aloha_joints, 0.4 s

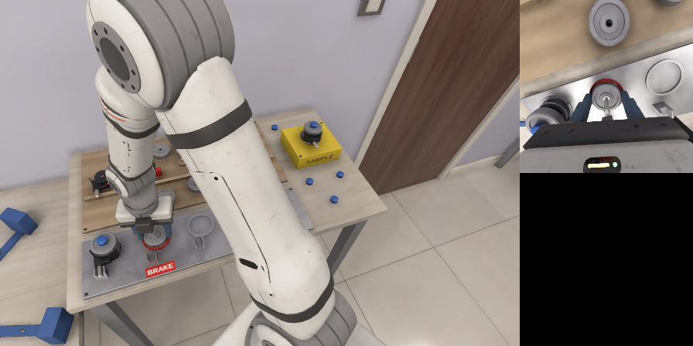R joints -2 28 129 -1 23 44, 456 16 911, -1 0 -100, -65 -76 1, 54. Torso joints 553. Base. Camera 50 155 1594, 39 -52 -76, -74 -66 6
[-0.044, 0.481, 2.259, -0.010, 0.408, 0.765, 0.49, 0.553, 0.000, 0.000, 0.000]

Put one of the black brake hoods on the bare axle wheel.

[-0.044, 0.482, 2.260, -0.010, 0.405, 0.765, 0.60, 0.552, 0.000, 0.000, 0.000]
